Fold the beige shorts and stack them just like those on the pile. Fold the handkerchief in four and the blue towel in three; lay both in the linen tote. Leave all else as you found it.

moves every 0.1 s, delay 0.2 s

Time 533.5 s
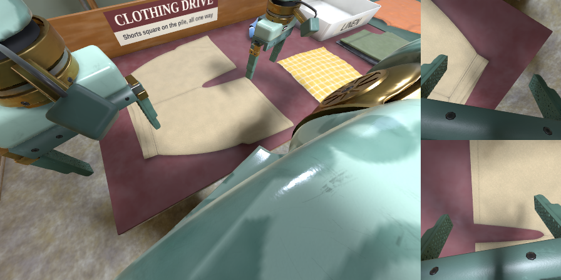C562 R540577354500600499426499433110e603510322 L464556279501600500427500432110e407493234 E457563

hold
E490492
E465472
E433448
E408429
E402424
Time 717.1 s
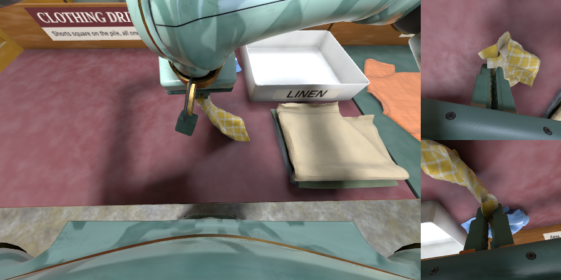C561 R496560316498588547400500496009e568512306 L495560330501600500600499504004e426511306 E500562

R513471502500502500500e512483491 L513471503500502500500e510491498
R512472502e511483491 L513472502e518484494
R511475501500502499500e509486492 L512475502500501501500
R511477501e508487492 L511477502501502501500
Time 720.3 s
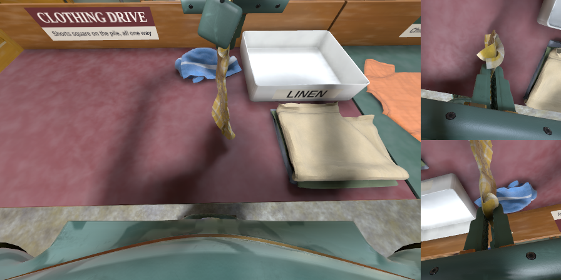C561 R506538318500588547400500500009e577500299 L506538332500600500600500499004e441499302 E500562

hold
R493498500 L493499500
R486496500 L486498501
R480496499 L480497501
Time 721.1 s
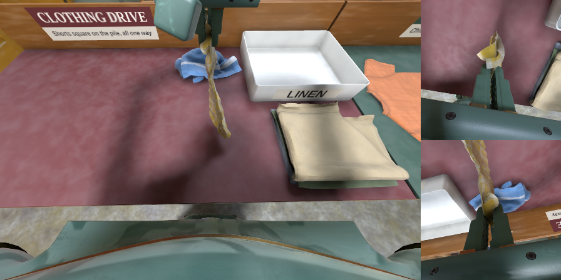C561 R495537319500588547400500500009e568497299 L495537332500600500600500499004e432499301 E500562

R479499499 L479499500
R480499499 L480499499
R481499498 L480500499
R480501499 L479501499
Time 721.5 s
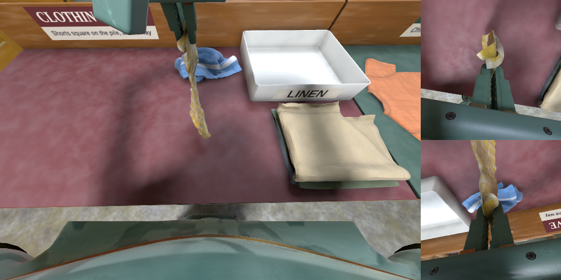C561 R488536318500588547400500500009e559497299 L488536332500600500600500500004e424499300 E500562

R479502499 L479503500
R481504499e481505501 L481504500
R484505499e484507502 L484505499
R490506499 L491506499
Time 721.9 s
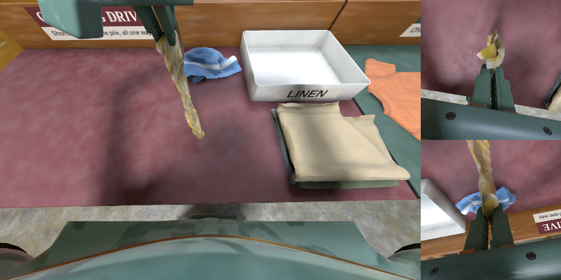C561 R478538319500588547400500500009e551497299 L478538332500600500600500500004e417500299 E500562

R497508499 L497509500500500501500
R504513499500500502500 L504513500500500502500
R510517499500500503500 L509517499500500503500
R513519500 L513519500
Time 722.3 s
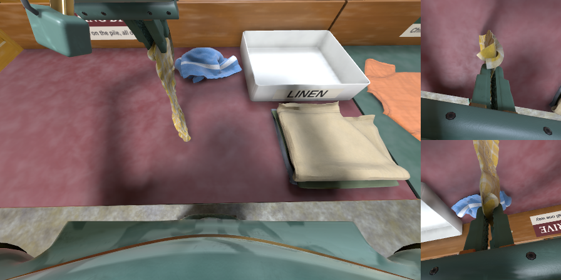C561 R477541319499588547400499500009e549500301 L477542332499600500600501500004e415503300 E500562

R514518500500500502500 L514518500500500501500
R515518499 L515518500500500501500
R517517499e516512507 L517516500
R519516499500501500500e518514506 L519516500501500501500
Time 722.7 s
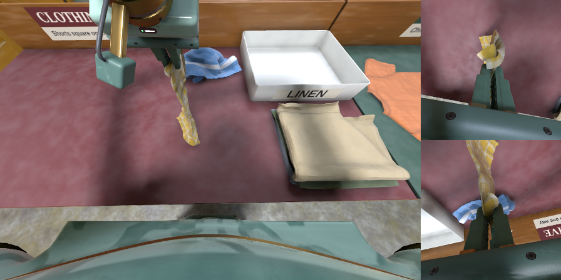C561 R483550318496588547400496500009e556505304 L483550332496600500600504500004e419506303 E500562

R519516499500501501500e519513505 L519516500
R519515499 L519516499
R519515500 L519515499500500500500
R519515500 L519515500
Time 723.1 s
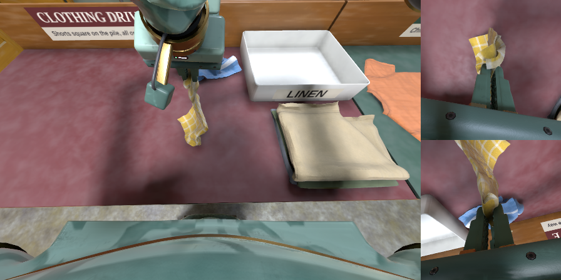C561 R491557319496588548400495501009e564511306 L491557332495600500600505500004e426510306 E500562

R518514500 L518515500
R517514499 L517514499
R516514499 L516513500
R516514499 L515514500
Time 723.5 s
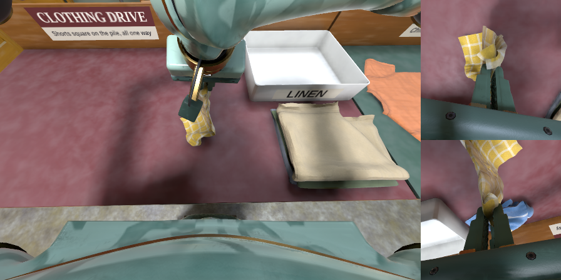C561 R498563319496588547400495501009e572515307 L498564332495600500600505500004e433514308 E500562

R515513499e514514501 L515514500
R514512500500500499500 L514512500
R513512500 L513512500
R513510499 L512510499
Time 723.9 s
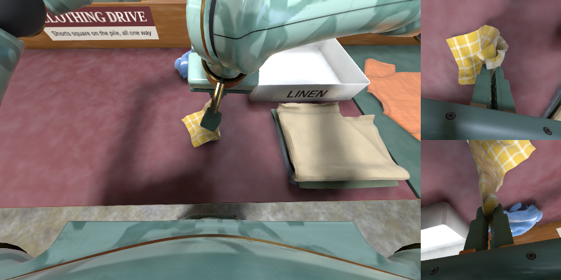C561 R505569318496588547400495501009e578520307 L505569332495600500600505500004e439518309 E500562

R512510498 L512510499500500499500
R512510499500500499500 L512510499
R511510500 L511510500
R510509499 L509509500501500499500
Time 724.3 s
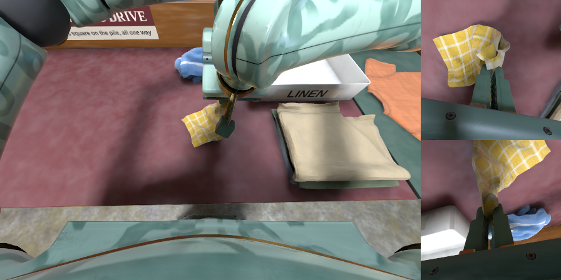C561 R510573318497588547400496501009e583524306 L510574332496600500600504500004e443521310 E500562

R509508499 L509507500
L505504500
R502501499
hold
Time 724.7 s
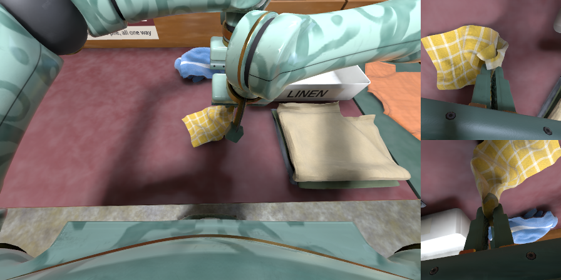C561 R514577318497588547400496501009e586527305 L513577332496600500600504500004e446523310 E500562

hold
hold
R504500501499496500500 L504500501500497501500
R510500503499493500500 L508500502500494501500
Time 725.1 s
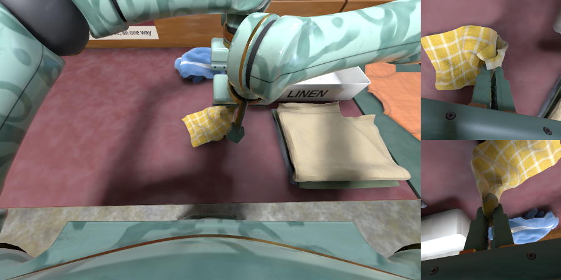C561 R514577318497588547400496501009e586527305 L513577332497600500600503500004e446524310 E500562

R514501504500492501500 L510500502500492501500
R513501504500491501500e524520490 L509500502500491501500
R511501503500491500500e521519490 L506500502500490501500
R509500502500490500500 L504500501500490500500
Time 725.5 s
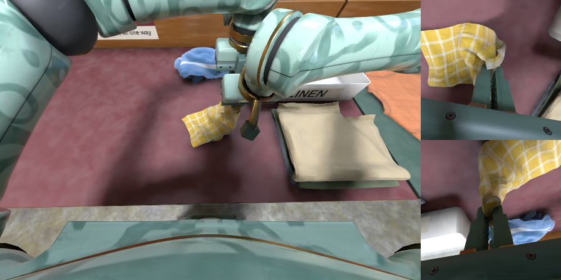C561 R518577320490588546401495489008e595533302 L517578333495600499599505511004e451523309 E500562

R507500501500489499500 L502499500501489499500
R505499501501489498500 L500499499501489498500
R502498500502490496500 L497499499501490497500
R500499499501492496500 L496499499501492495500
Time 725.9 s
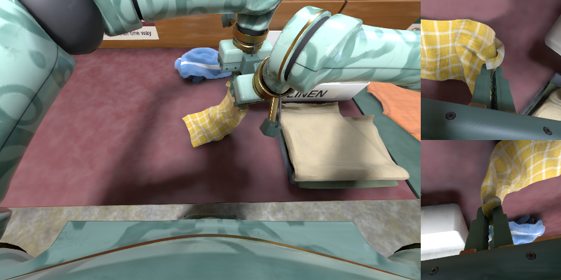C561 R521578321484588544404496473008e602539298 L518578334496600499596504526004e452522309 E500562

R496502498501496495500 L494502498502495495500e483498502
R493505497502499495500 L492505497502498495500
R489509496503500494500 L489508495502500494500
R486511495503500493500 L487511494502500493500
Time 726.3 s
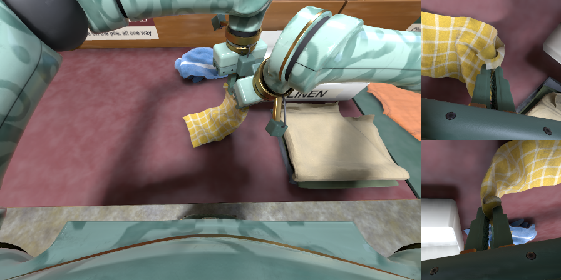C561 R520579320487588545406503466008e599538300 L516579333503600502594497534004e445522310 E500562

R485513494503500493500 L485514494502500493500
R486514494502500493500 L485514494502500493500
R486513494502500493500 L486513494502500494500
R487512494502500494500 L487512494502500494500
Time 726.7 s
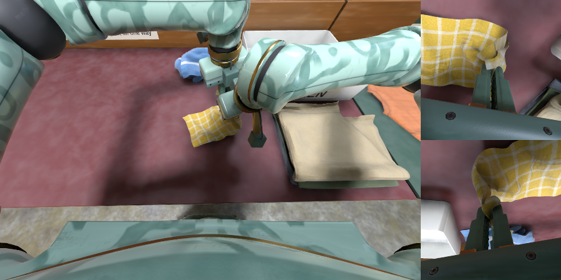C561 R514584318496587548407514466008e588536305 L510585331513599505593486534004e432527311 E500562

R488511494502500495500 L488511494502500494500
R488511495502500495500 L488511495502500495500
R488510495502500495500 L488511495502500495500
R488510495502500495500e476501505 L488510495502500495500
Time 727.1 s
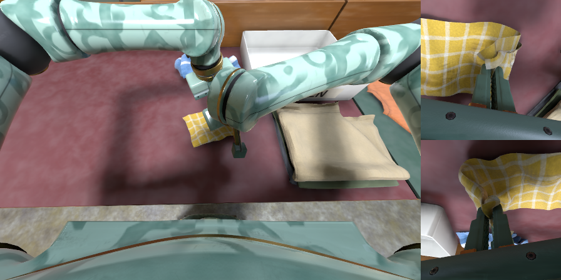C561 R509590316503586551409523467008e576535309 L505590329521597508592477533004e422533310 E500562

R489509495501500496500 L489510495502500495500
R489510495501500496500 L490509495501500496500
R490509496502500496500 L490509496501500496500
R490508496502500496500 L491508496501500496500
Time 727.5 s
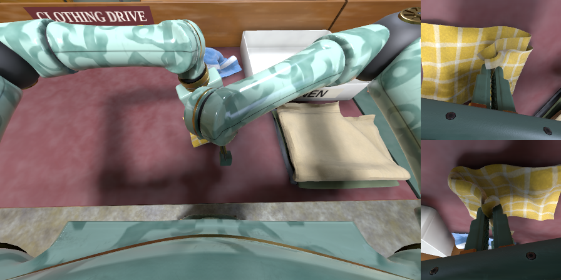C561 R504594314510584553411531468008e566535310 L499594327529595510590470532004e413538307 E500562

R491508496501500497500 L492508496501500496500
R492507496501500497500 L492507496502500497500
R493507496501500497500 L492507496502500498500
R493506496 L493506497501500498500
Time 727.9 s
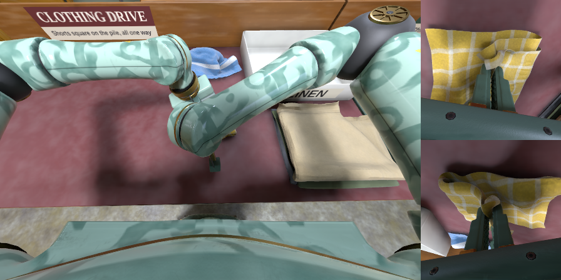C561 R501597313514583555412535468008e558535311 L496598326533594512588465532004e407542305 E500562

R496503498500500499500 L496503498
hold
hold
hold
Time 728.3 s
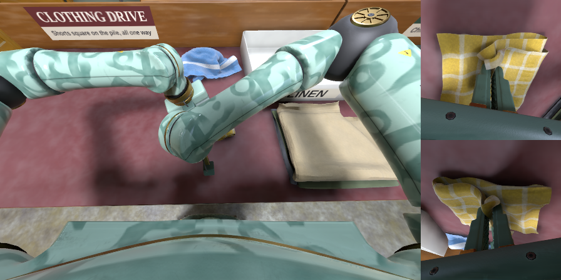C561 R499599312516582555413538468008e554535310 L494599325535593513587463531004e404544303 E500562

R497500497501500500500 L497501498
R493501495501500501500 L493502496
R490501494500500502500e493506499 L490502495499500501500
R489502495498500504516 L489502495498500503520
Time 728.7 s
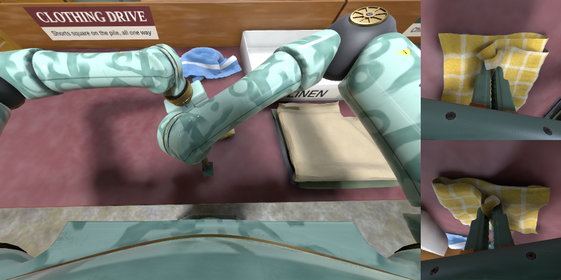C561 R497599312515582556413537469008e552535310 L493600324535593513587463531004e402544302 E500562

R491501496497500508500 L490501496497500508500
R492500497496500512520 L492500497496500512511
R491500496495499514500 L491499497495500514500
R490501495495499515500 L489500496494500515500
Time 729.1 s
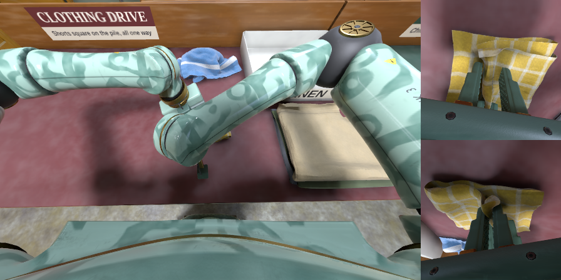C561 R493600310506585552409526468008e555540311 L489601323525596509591473533028e404541303 E500562

R487501495495500514500 L486500495495500514500
R485501494496500512500 L485500494496500513500
R484501494496500510500 L484500493496500511500
R483500493497500509500 L483500493496500509500
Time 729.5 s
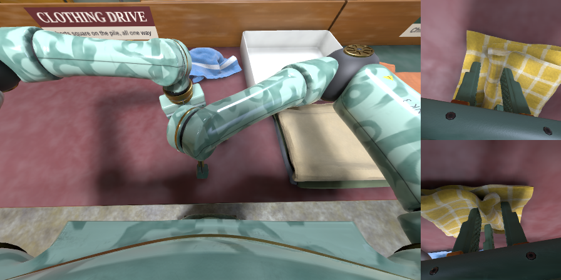C561 R488601308489588546406506466028e561549310 L483601321505600502594494534028e409535306 E500562

R483500493498500507500 L483500493497500507500
R482499493498500506500e491511498 L482499493498500505500
R483497493499500504500 L484498493499500504500
R486494494499499503500 L486494494499500503500
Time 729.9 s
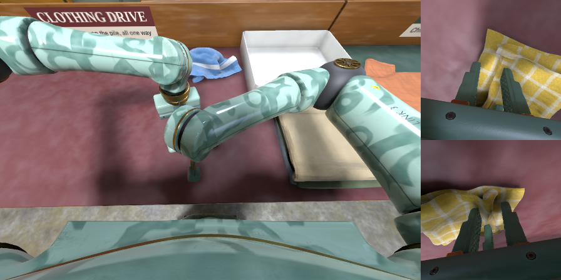C561 R480601305479588543406494466028e559553309 L476601318495600498594506534028e409532306 E500562

R490483496 L491483496
R496474497500500500503 L495475498500500500503
R502474498498502499500 L497475500
R508478500496503498500 L498481501
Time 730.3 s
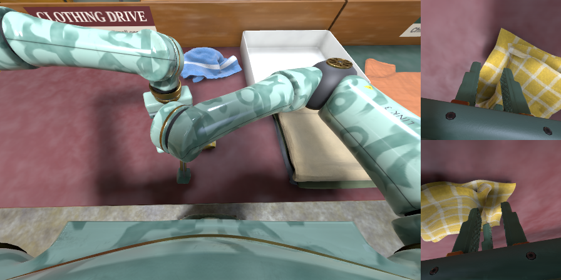C561 R476594304477588542406492466030e555549310 L471595317493600497594508534031e405527304 E500562

R516481503494504497500 L496484504500500499500
R523481505494505497500e519483502 L494484508
R529482507495505497500 L491483511501500498500
R534483508495504497500 L489483514
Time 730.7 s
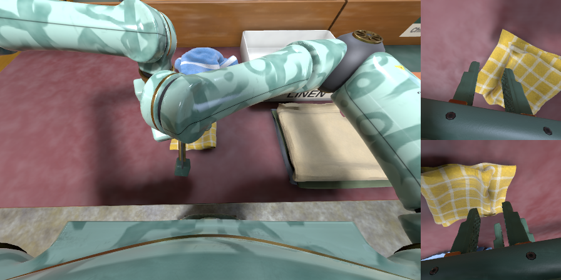C561 R484585305483592536404493473031e560540311 L469586319494600498594506534031e403523302 E500562

R537484509494504497500 L486485517500500499500
R539486510494504497500 L485486519500500499500
R540488510495504497500e538492492 L484488519501500499500
R541488510495504497500e538494490 L484489519501500499500
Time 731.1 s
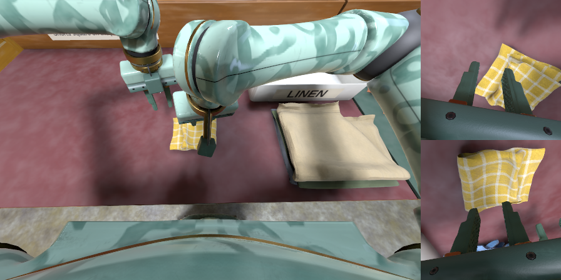C561 R497579309487595530403494478031e574534309 L464581326496600498594504534031e399521299 E500562

R540489509494504497500e536494489 L484490519501500499500
R539490509494504497500e533492487 L485491519501500499500
R535492508495505496500e528493488 L486493517501500499500
R532493507495505496500 L487494515501500499500
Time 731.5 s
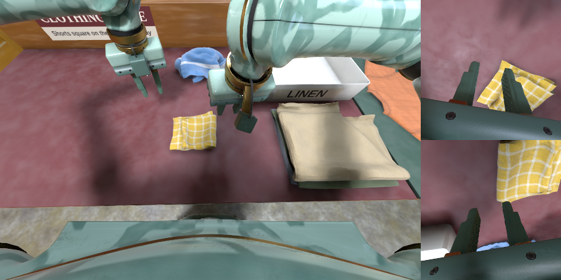C562 R516574313493597522401496485031e590531304 L457576335498600499594502534031e396521297 E500562

R527495506495504497500 L489495513
R522495505495504497500 L491496511500500499500
R514497503 L495498506500500499500
R505498501499501499500
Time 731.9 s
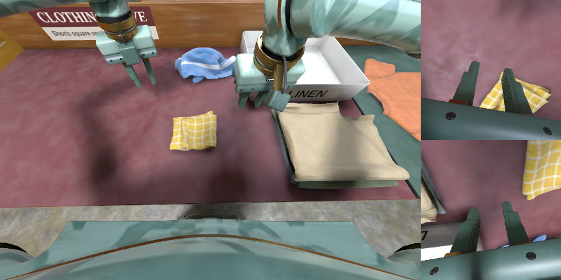C561 R526572315498599515400499491031e598529300 L453575340500600499594501534031e395522297 E500562

hold
R500500499 L500499499
hold
hold
B500500505
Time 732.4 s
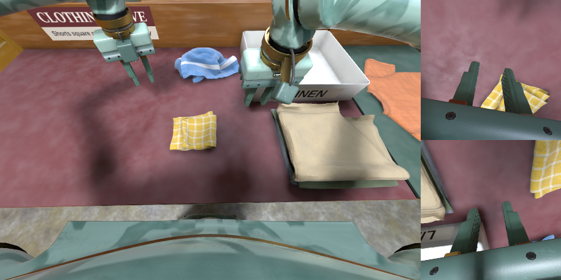C561 R527572316499599514400500492031e599528299 L452575341500600500594500534031e395522296 E500562

B500500518
B501499537
B501499551
B501499558
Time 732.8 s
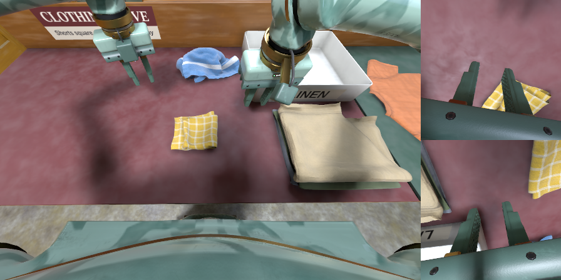C561 R527572316499599514400500492031e597528301 L452575341500600500594500534031e393522295 E500562

B501500556
B501500546
B500500528
hold
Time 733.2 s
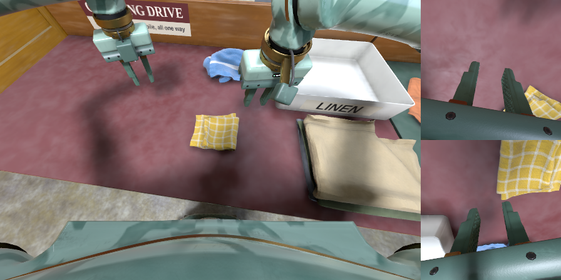C561 R527572316499599514400500492031e598528301 L452575341500600500594500534031e394522295 E500562

hold
hold
hold
hold
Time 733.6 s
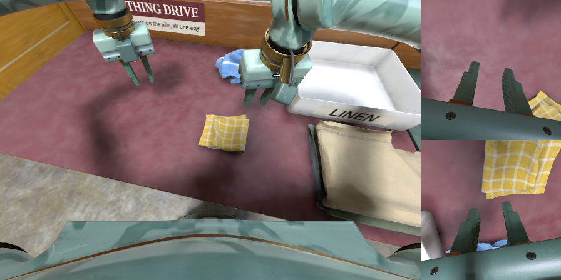C561 R527572316499599514400500492031e599528300 L452575341500600500594500534031e394522296 E500562

hold
R502497502499495498515 L504499501502497498509
R504495506498489496500 L509498504504494496500
R506495509498487495500 L511499505505493496500
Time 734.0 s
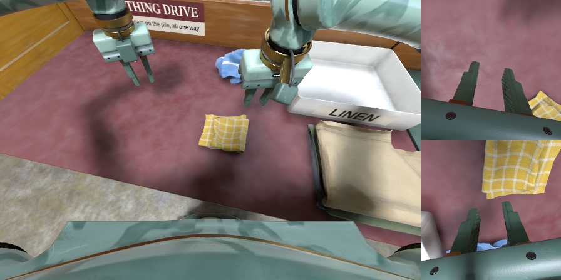C561 R527572316499599514400500491031e599528300 L452575341500600500594500534031e394522296 E500562

R507497510498487496500 L512500505505493496500
R508498511498487496500 L514501506505493496500
R509498513498487495500 L515501507505493495500
R509498514498487495500 L516501507506493495500
